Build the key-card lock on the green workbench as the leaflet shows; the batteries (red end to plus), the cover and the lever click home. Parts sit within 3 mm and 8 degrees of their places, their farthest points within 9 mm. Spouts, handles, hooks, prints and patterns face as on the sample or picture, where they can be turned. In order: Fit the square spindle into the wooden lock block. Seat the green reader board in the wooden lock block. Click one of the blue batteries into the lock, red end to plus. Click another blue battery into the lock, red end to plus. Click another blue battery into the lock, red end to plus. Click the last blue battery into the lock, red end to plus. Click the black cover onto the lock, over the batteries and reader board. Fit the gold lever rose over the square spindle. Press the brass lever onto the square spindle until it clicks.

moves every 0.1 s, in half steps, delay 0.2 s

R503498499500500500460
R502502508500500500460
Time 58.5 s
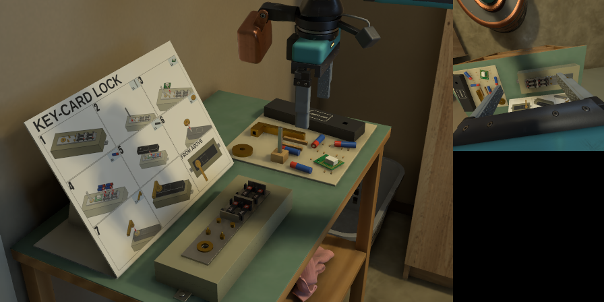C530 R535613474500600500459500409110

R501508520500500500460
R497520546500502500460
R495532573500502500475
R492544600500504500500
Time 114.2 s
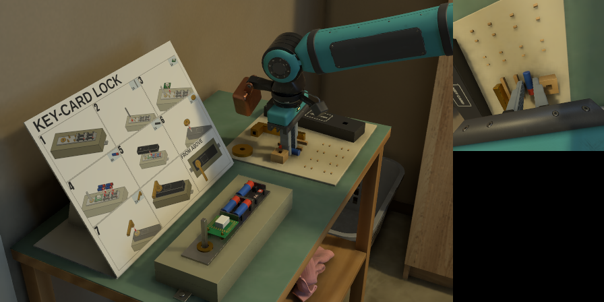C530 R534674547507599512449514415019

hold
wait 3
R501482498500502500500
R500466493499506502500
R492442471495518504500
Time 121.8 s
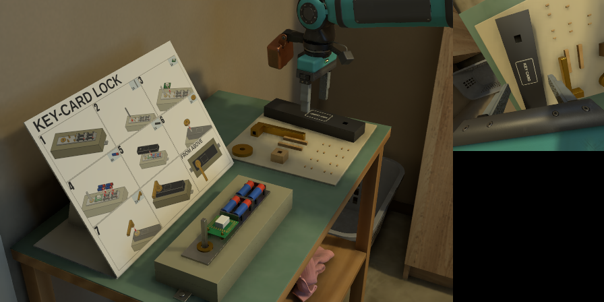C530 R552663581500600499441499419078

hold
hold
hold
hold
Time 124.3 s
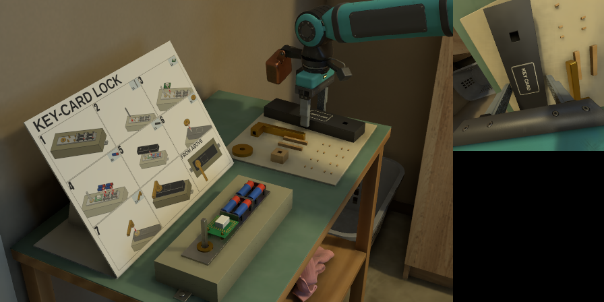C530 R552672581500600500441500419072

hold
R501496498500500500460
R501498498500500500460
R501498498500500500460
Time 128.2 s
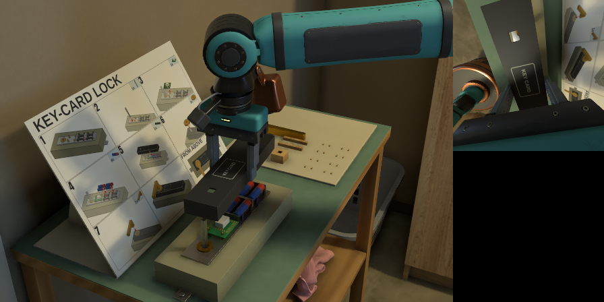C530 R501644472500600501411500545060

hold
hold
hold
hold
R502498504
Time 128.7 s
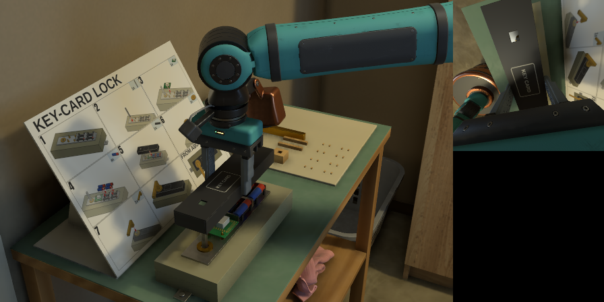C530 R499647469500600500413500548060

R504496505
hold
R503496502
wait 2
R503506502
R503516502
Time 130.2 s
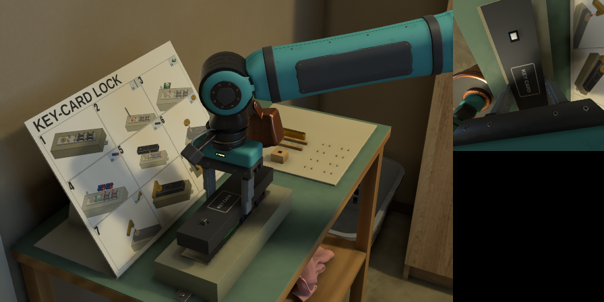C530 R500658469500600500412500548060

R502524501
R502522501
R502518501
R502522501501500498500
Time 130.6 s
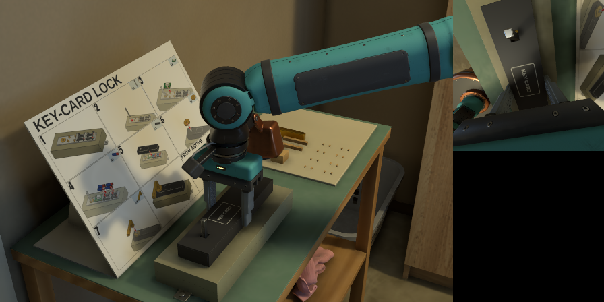C530 R499663470500600500412500548060

R502524501
R502520501
R502516501
R502508501
R502502501
R502496501
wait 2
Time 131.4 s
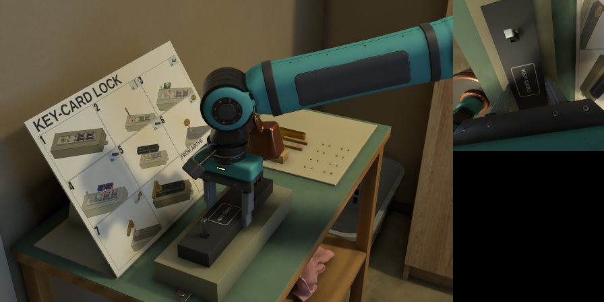C530 R500664469500600500412500548060

hold
R502496501501500498510
hold
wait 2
R504496500
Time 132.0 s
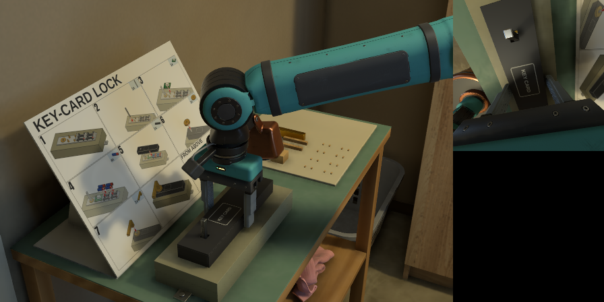C530 R499664470500600500412500548070

hold
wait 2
R502482501
R502466504
R507444512
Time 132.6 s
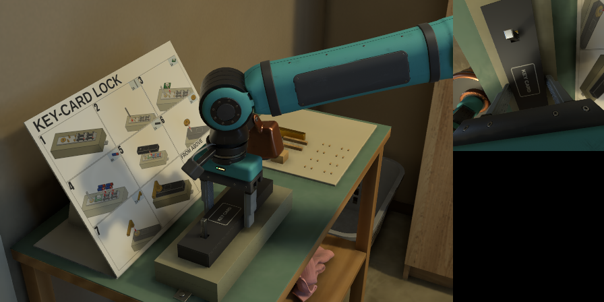C530 R500664469501600501412500548070

R515436529500498500496
R528444563500492500500
R541462598499488502500
R551486628499488502500
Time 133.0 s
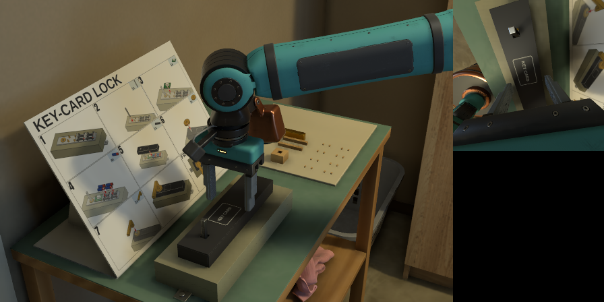C530 R501655472501600501412500547066

R552502641500488500500
R543514647500488500500
R531516651500488500500
R517516654502488501500
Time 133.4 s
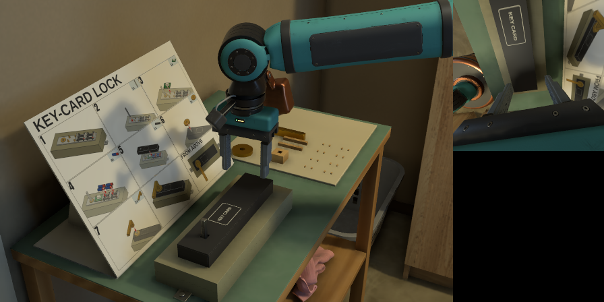C530 R508653494500600500408500540066

R504516655503486499500
R495516654503486499500
R488520652501486498500
R486528643502488501500
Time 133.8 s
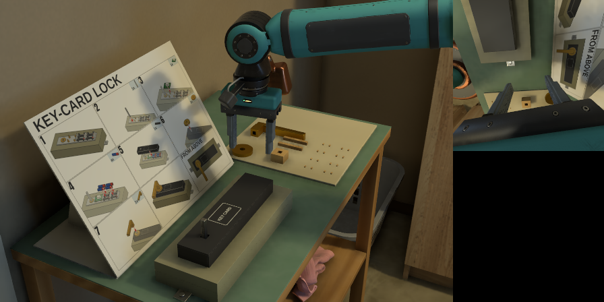C530 R511656520500600500406500533066

R484538628502490501500
R489542591502492501500
R494540553
R499526521
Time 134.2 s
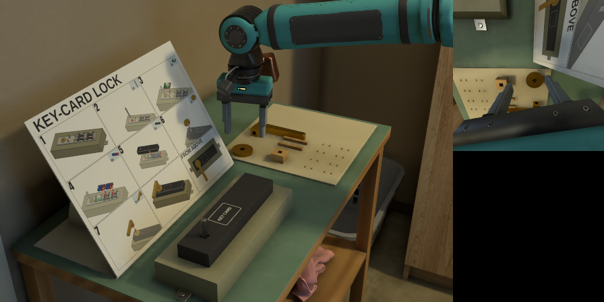C530 R508661544500600499403500526066

hold
hold
R501498498
hold
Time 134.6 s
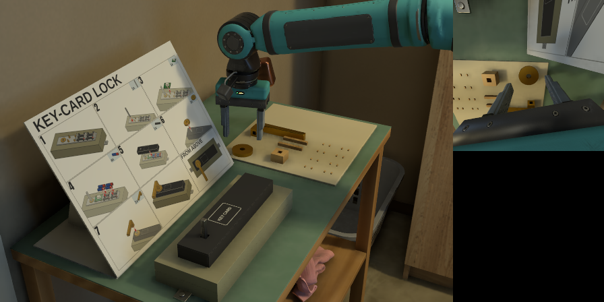C530 R508666549500600500403500525066

hold
hold
R501498498
R500498496
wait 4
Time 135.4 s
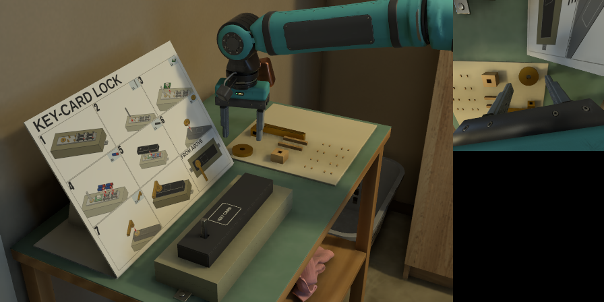C530 R508666549500600500403500525066

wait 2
R501506498500500500494
R501518498
R501532498
R501540498
R501538498
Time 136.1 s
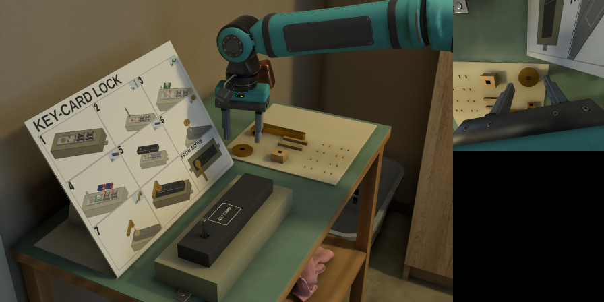C530 R508668548500600500403500525060

R501528498
R501516498
hold
hold
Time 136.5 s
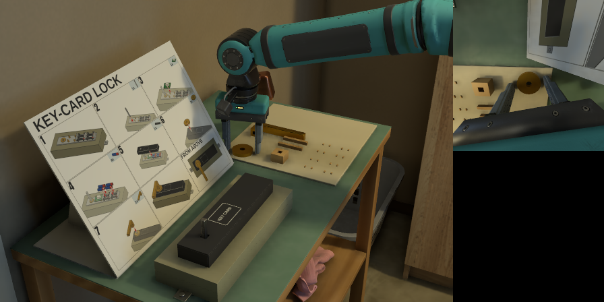C530 R508674548500600500403500525060

hold
R503496499500500500460
R503496499500500500460
R502496501500500500460
R500498500500500500490
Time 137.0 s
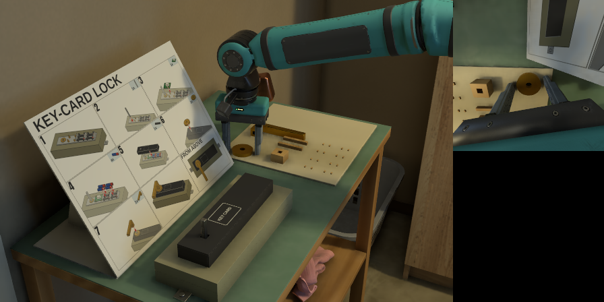C530 R508675548500600500403500525057

R500498500500500500490
R501498498500500500490
hold
hold
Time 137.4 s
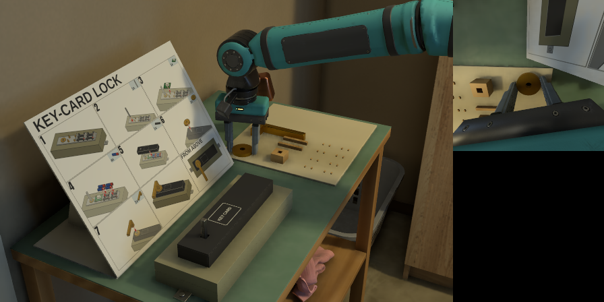C530 R508675548500600500403500525047

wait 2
R503482499
R500462496
R497434475
R492416447
R485414409
R479424382
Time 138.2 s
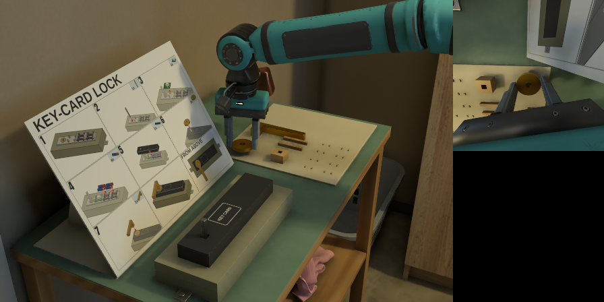C530 R507670548500600500403500525047

R475444362
R473454354
R474462349
R475466348
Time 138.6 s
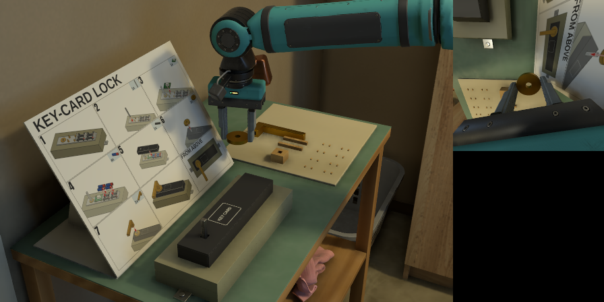C530 R504657529501600500403500525047

R473470347
R472470348
R472470348
R474468349
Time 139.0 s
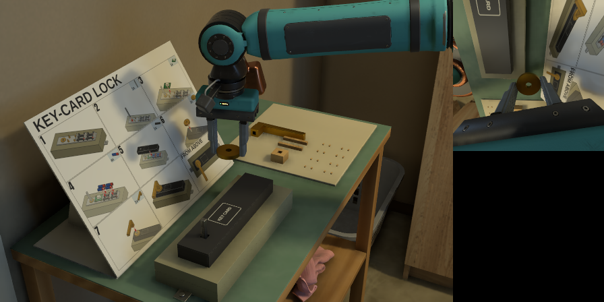C530 R499651503500600501403500525047

R474470349
R474472349
R474484357
R476498368
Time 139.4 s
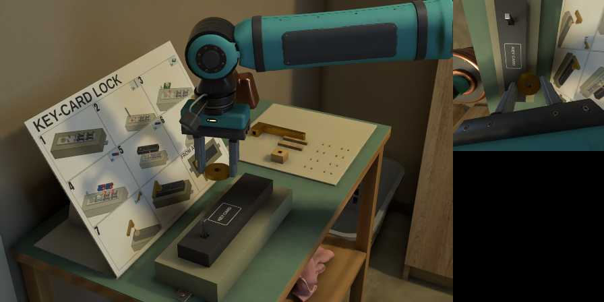C530 R494646477500600501403500525047

R484514404
R492524442
R498522477
R502510494499500502500
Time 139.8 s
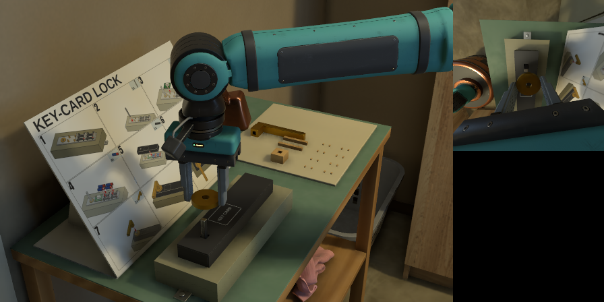C530 R490645454500600501403500525047

hold
hold
hold
R502498501
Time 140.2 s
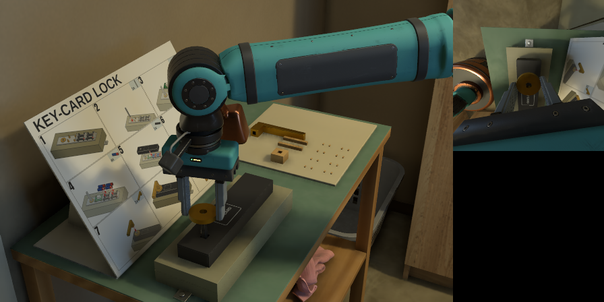C530 R489648450500600500403500525047

R501498503
R502498504
hold
hold
hold
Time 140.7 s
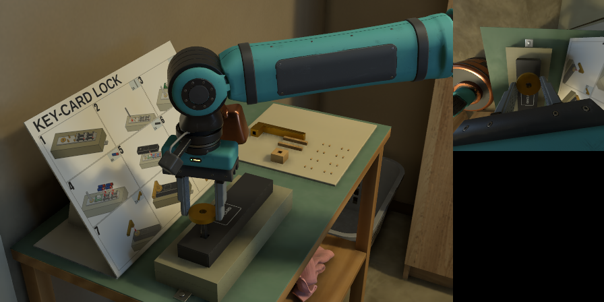C530 R489648451500600500403500524047

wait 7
R504498500
R504502500
R504506500
R503510499
R502512501497500501500
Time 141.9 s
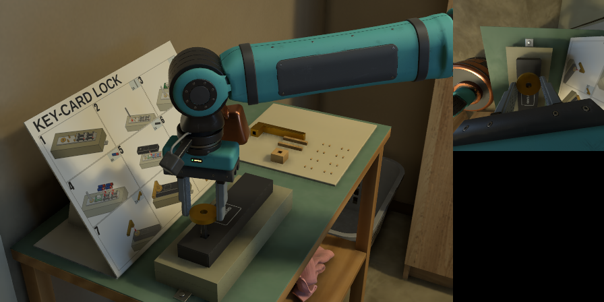C530 R489648451500600500403500525047

R502512501
R502510501
R502510501
R503510499
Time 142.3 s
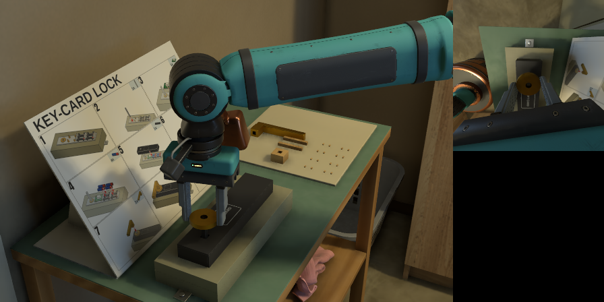C530 R489651451500600499403500525047

R503512502
R503512502
R503510502
R502510501
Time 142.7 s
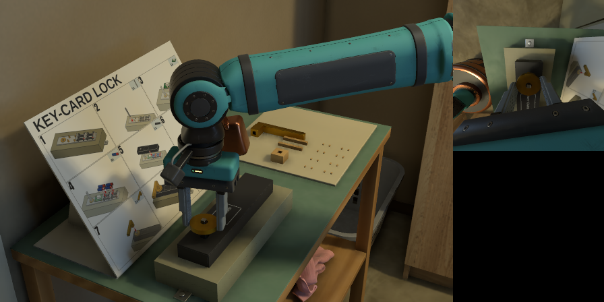C530 R489653451500600499403500524047

R503510499
R503512499
R503512499
R502510501
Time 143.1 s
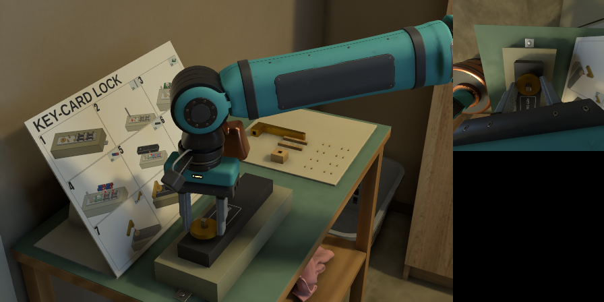C530 R489656451500600499403500524047

R502508501
R503504502
hold
hold
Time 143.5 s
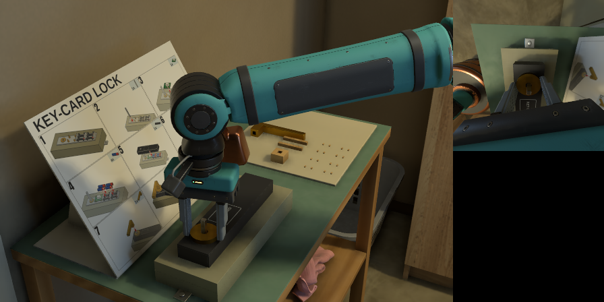C530 R489658451500600499403500524047

R502498501
hold
R502498501502500501511
hold
hold
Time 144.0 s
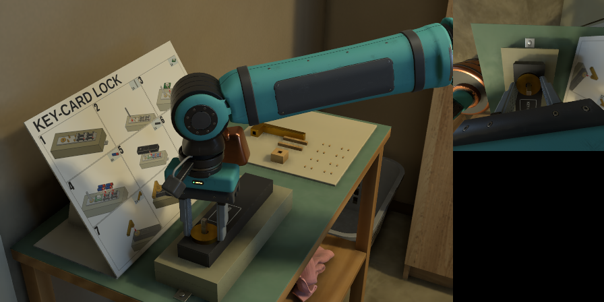C530 R489658451500600499403500524047

hold
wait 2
R502480501
R503460502
R504436505500498500500
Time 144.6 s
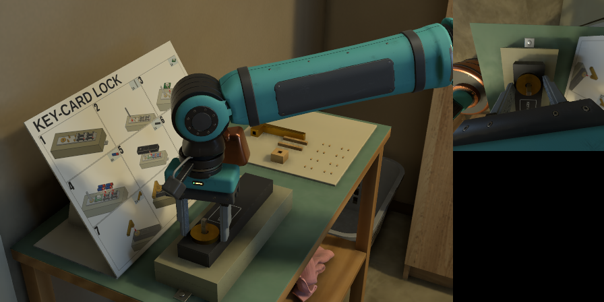C530 R489658451500600500403500525058

R510426514501494498474
R520432546506484499500
R536448585511472498500
R549474622517462499500
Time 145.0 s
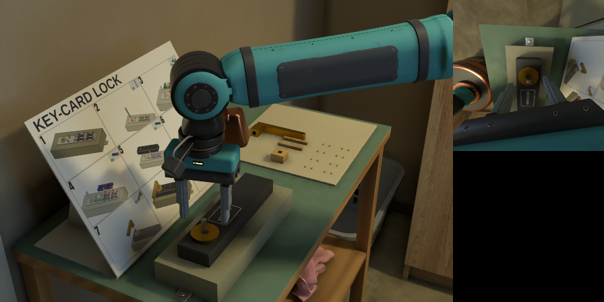C530 R490648452500600500403500523048

R557494644520454499500
R562510654522452500500
R563518657522452502500
R564522656522452502500
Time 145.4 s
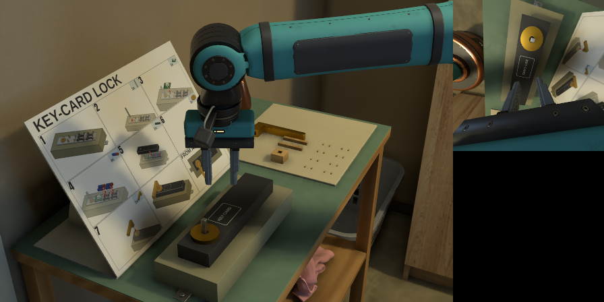C530 R498644473500600509400500500032

R562522654523452505500
R559522655522450507500
R558522654522450510500
R558522654522450510500
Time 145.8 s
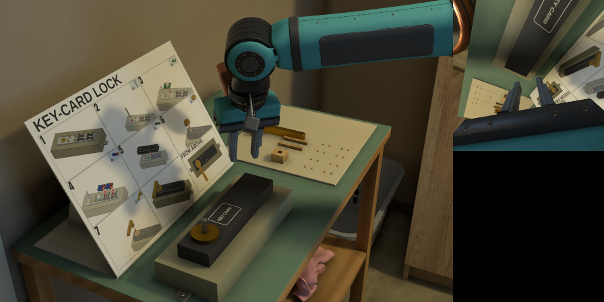C530 R508648499494598521404500471032

R559522652521452511500
R559522652520452513500
R557520651517452514500
R555522650516454515500
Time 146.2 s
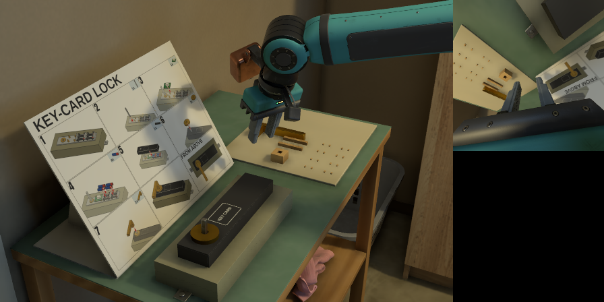C530 R518652526481594528417500444032

R554524649516454515500
R545532644514458516500
R537540631512460515500
R518542597508472513500
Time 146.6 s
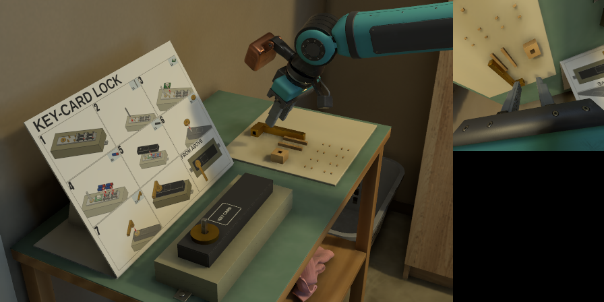C530 R527657552465589528437500423032

R505538563506482509500
R496522528
hold
R500500500
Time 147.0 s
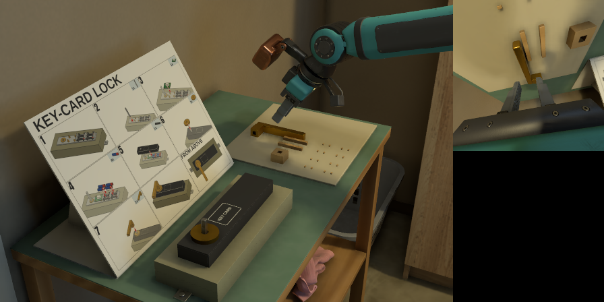C530 R529664568454585525451499413032

hold
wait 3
R499498497
R500498496
hold
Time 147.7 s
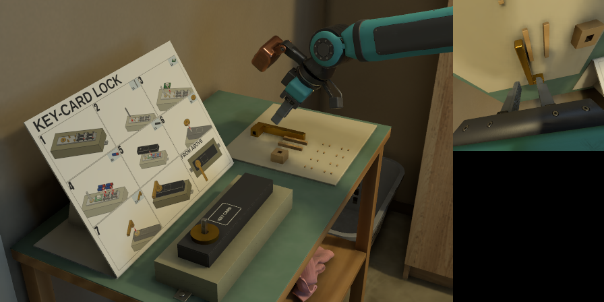C530 R529665569454585526451500413032

hold
R501498498
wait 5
R497506501502500504494
R491516503505500508500
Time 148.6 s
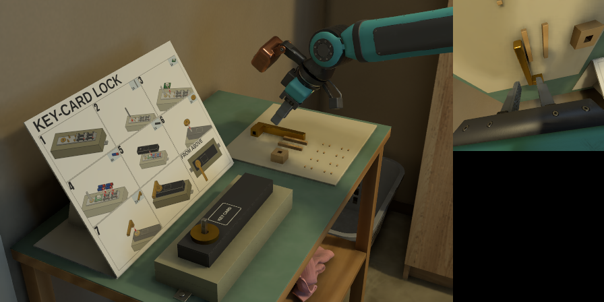C530 R529665569454585526451500413032

R483532508506500509500
R478538512
R478538512
R485528509
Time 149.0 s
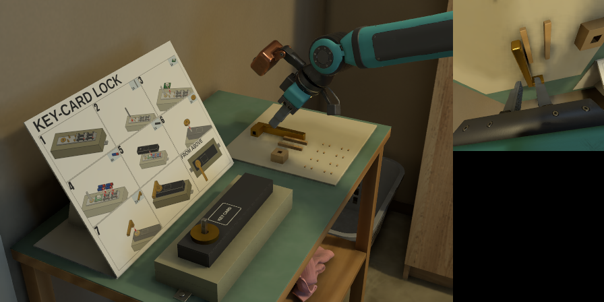C530 R527668570451582528451500413026

R492512505
hold
hold
R501498498500500500474
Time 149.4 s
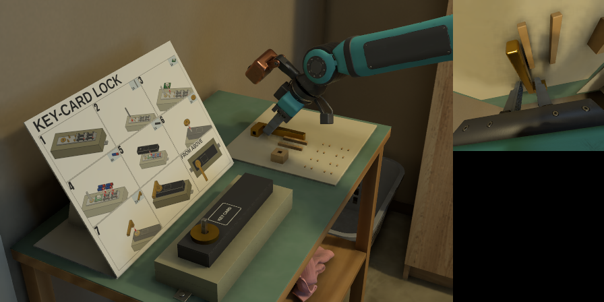C530 R524673571450582528451500413026

hold
hold
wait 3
R501482498
R499462494502500501500
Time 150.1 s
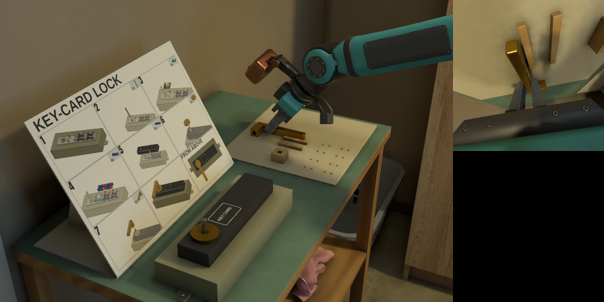C530 R524673571450582528451500413014

R495434475507500497500
R490420449514500493500
R483422415529500485500
R477436392540500478500
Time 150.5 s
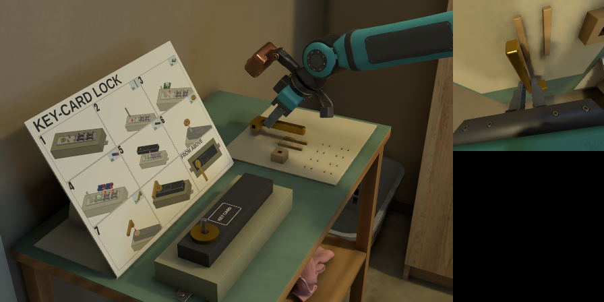C530 R524667570451582530451502413014

R471452372545500474500
R468460362545500474500
R466466357545498474500
R466466354547498476500
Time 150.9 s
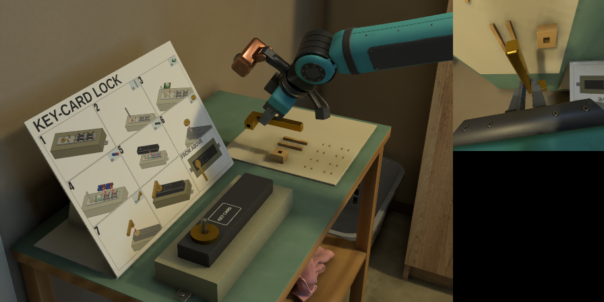C530 R519656551462579548453528416014

R466466354548498474500
R466464354548500474500
R466466354548500474500
R466464354548500474500
